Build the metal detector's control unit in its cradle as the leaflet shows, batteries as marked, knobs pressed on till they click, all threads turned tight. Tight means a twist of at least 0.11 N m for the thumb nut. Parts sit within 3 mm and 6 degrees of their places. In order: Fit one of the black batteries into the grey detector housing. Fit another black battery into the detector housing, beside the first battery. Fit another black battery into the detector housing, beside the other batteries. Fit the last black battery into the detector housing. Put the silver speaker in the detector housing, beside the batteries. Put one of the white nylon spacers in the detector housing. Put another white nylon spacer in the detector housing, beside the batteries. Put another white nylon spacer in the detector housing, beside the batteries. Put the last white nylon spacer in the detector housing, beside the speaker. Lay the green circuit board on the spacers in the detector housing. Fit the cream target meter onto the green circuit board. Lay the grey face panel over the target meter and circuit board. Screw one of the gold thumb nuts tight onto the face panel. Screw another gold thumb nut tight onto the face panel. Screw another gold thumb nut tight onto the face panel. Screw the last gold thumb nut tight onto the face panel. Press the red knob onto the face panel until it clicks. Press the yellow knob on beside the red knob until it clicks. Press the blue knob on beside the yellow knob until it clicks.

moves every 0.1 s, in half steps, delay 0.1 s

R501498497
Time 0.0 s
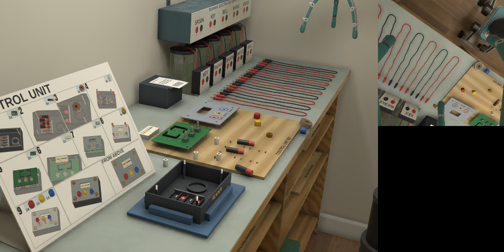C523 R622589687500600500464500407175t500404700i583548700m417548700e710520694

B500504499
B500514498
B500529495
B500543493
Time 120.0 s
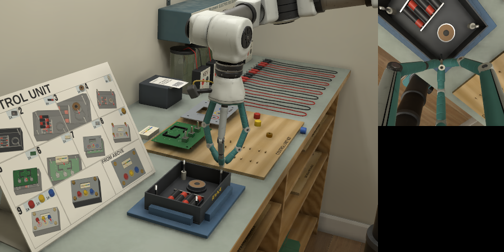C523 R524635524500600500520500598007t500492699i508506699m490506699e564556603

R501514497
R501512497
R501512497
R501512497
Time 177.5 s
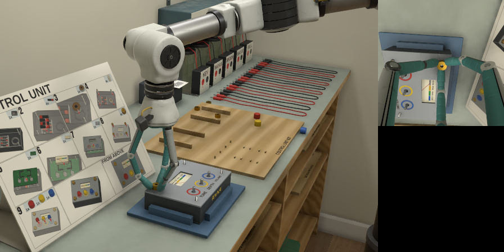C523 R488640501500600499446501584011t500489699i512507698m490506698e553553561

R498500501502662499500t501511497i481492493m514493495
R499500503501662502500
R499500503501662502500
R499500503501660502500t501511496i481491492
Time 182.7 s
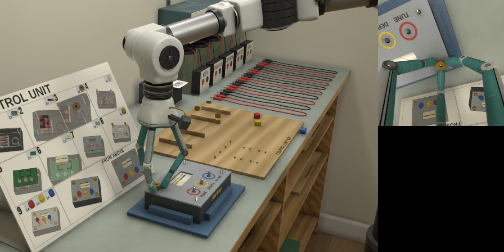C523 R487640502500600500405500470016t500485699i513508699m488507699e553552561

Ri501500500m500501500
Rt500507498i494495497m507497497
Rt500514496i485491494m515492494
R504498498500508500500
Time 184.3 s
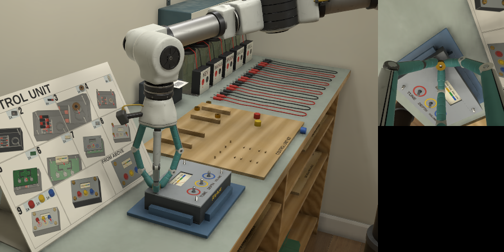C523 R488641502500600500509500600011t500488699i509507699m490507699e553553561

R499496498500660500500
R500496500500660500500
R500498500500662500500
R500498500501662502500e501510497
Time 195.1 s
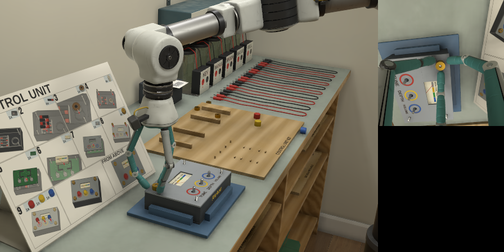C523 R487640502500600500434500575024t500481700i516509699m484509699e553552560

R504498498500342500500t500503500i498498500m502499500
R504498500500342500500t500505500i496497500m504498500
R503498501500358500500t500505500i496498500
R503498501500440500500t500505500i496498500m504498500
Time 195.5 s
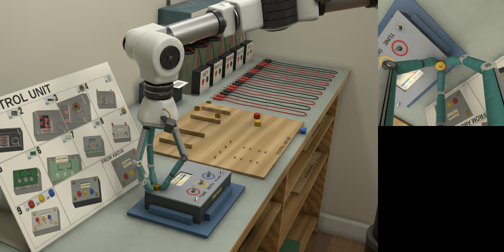C523 R487640502500600500400500509017t500485700i513507700m487508699e553552561

R500498500500534500500t500499500i496498500m504498500
R500500500500608500500t500501500i499499500m501500500
R502500499500642500500t500508497i492496496m507496497
R502500499500652500500t500516495i484493494m514491494e503512496
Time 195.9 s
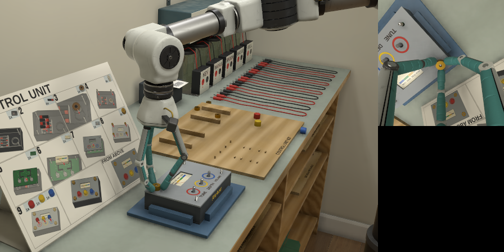C523 R487640502500600500402500522015t500485700i512505700m489507700e553552561

R502498499500656500500t500519493i478491491m519487491
R502498499500658500500m518486491
R500498500500658500500t500516494
R502498499500658500500
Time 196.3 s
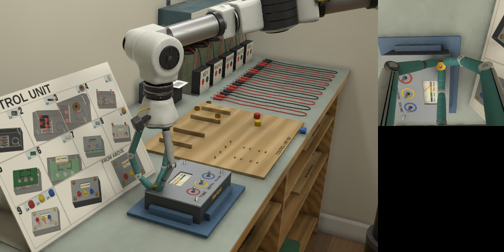C523 R487641502500600500453500588011t500488699i510504699m490507699e553553561

R502498499500658500500i479493491m518485491
R502498499500658500500
R502498499500658500500
R502498499500658500500
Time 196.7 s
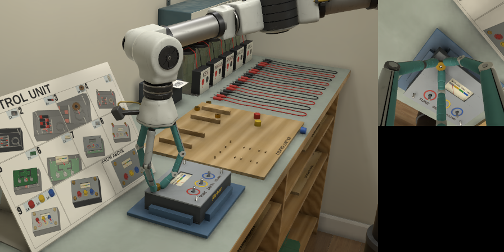C523 R487641502500600500538500592011t500488699i510505699m489507699e553554561

R504498498500658500500
R504498498500658500500
R504498498500650500500m517484491
R501498497500610500500i478494491m517483491
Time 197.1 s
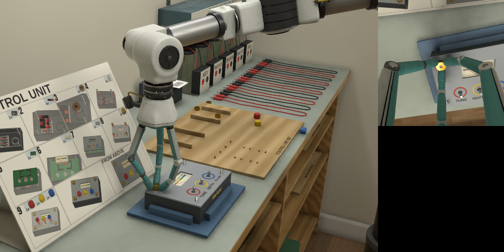C523 R487641502500600500598500520011t500489699i511504699m490508699e553554561

hold
Ri477497492m515481491
hold
Ri476498491m515479491
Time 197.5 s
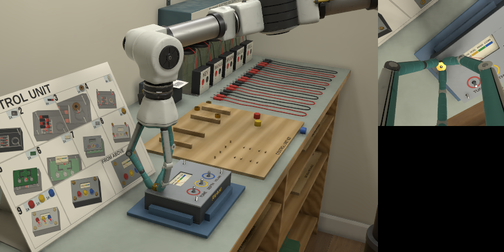C523 R487641502500600500600500494011t500489699i511503699m490509699e553554561

hold
R503498496500508500500t500520492i468494487m522474486
R503498496500520500500t500522491i466493485m524473484
R503498496500532500500m525472484
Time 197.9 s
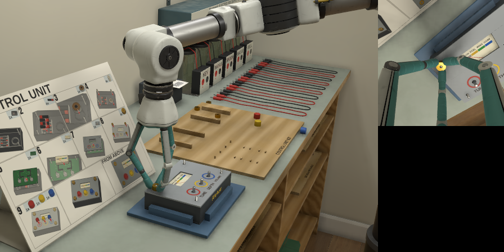C523 R487641502500600500600500491010t500489698i511504699m490508699e553554561

R501496497500540500500i466494485m524472484
R501496497500544500500
R501498497502544499500
R501498497503544501500i465495485m523471484
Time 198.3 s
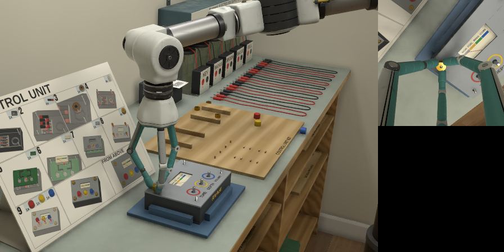C523 R487641502500600499596500470010t500489698i511504699m490509699e553555561

R501496497501544502500
R501496497501540502500i465497485m523470484
R502498499500500500500
hold
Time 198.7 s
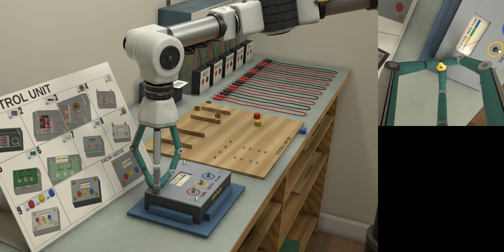C523 R487641502500600500587500450010t500489698i511503699m490509699e553555561

Ri464499485m522468483
R501498497
hold
Ri470491486
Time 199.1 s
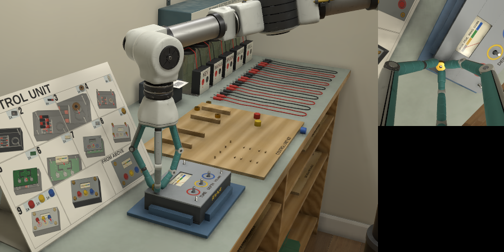C523 R487641502500600500590500457010t500490698i493511694m489501698e553555561

Rt500520492i499482497m524500492
Rt500520492i503484499m525502492
Rt500520492i501486498m525503492
Rt500520492i498487496m526502492
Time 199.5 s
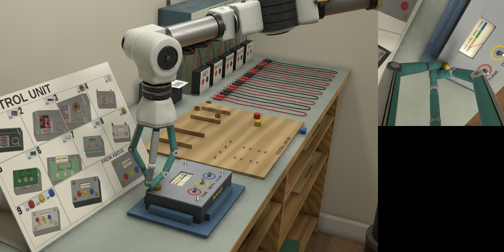C523 R486641502500600500590500456012t500495697i483502690m494487693e553554561

Rt500493503i519500510m500517507
Rm501516507
Rm504515505
R503500501500500500500t500503499i507497503m508512500
Rt500513495i495492497m520504494
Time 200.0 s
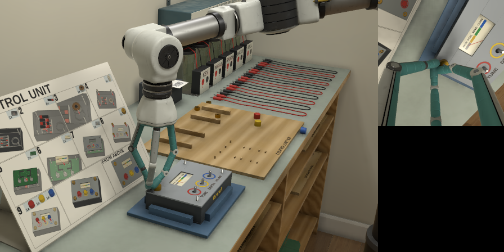C523 R487640501500600500590500456009t500490699i491500695m491489698e553554561

Rt500521491i484486490m530498487
Rt500522490i482483487m532496485
Rt500521491m532497486
hold
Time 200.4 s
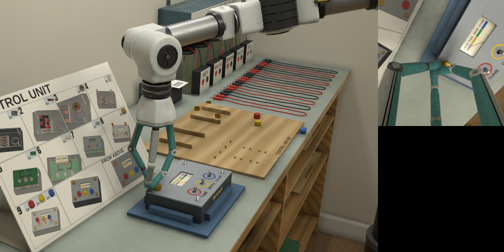C523 R486640502499600500590500456008t500497696i486500694m493488696e553554561

Ri487484489
hold
Rt500516494i490488491m527497489
R513500496t500504498i505497498m514504495
R515500495t500489502i524508505m496514502
Rt500481504i534514508m483523506
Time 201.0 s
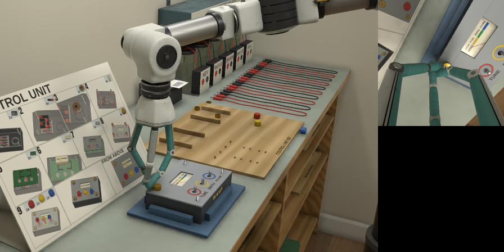C523 R486640502499600500590501456010t500499695i484498691m498483693e553554561

Rt500479505m483523507
Rt500480505i524508507m491515504
Rt500495501i520508506m499506501
Rt500502500i522508507m502505500
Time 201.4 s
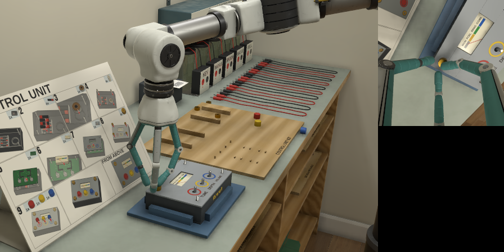C523 R487639501499600499590500456019t500478700i503504694m481505699e553554561

R505508506502500499500i524510508
R504506507i527511509
R504506509i529512509
R504506509i532514509
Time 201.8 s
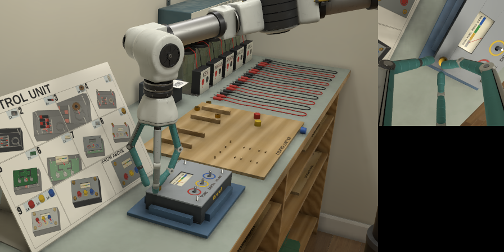C523 R487639500499600499590500457018t500480700i505504695m483510699e553554560

R505504511i533515509
R505502511i534515509
R507492514i531515507
R508470521i499500500
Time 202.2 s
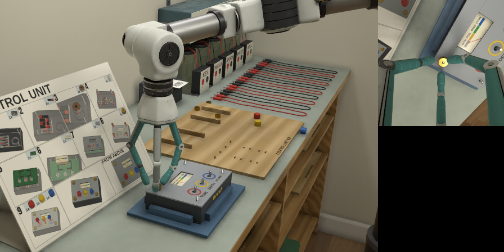C523 R487639501500600500590500456037t500480700i531515703m483510699e553554561

R517454547t500499500i485494497m499500500
R530456592500498500500i481492496
R542468633i488495497
R550478658
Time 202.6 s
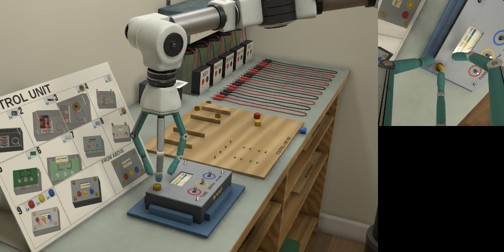C523 R489634508499600500590501457033t500479700i524513701m482510699e553552570

R554484665500496500500
R555490665
R555492665
R554496665501498497500i499500500
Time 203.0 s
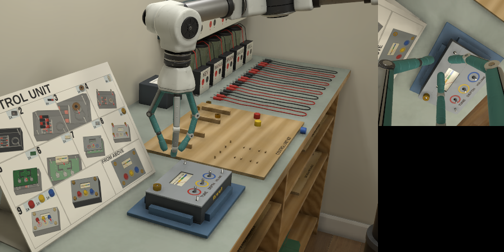C523 R497632534499600500591501458030t500479700i519511700m482510699e560550597

R553498664501498497500
R553500664501496497500
R552502662
R553504664
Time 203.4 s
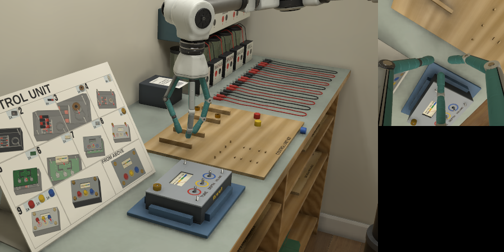C523 R505631561499600500591501459029t500479700i518511700m482510699e573549619

R553506664502498499500
R553508664
R552512662500496500500
R552514662
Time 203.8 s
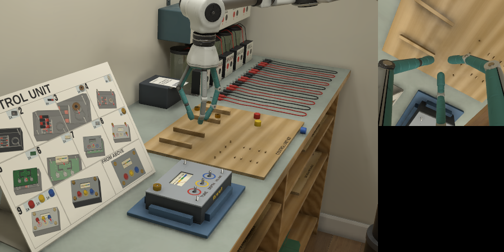C523 R514633591500600500592500461029t500479700i518511700m482510699e593548638

R550516663
R551518665502498499500
R550520663
R552522662502498499500
